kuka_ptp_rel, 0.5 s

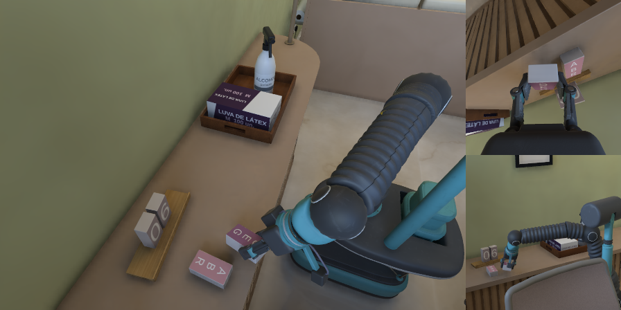R joints -69 14 81 -29 73 -81, 370 499 64, 51 3 -86, 35 91 24, 45. Torso joints 155. Camera 322 730 611, 25 -62 -74, -93 -36 -1

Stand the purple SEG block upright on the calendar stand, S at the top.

PTP_REL {A1 17.95, A2 7.22, A3 -18.36, A4 41.36, A5 -3.74, A6 8.19}
GRIP(35.2)
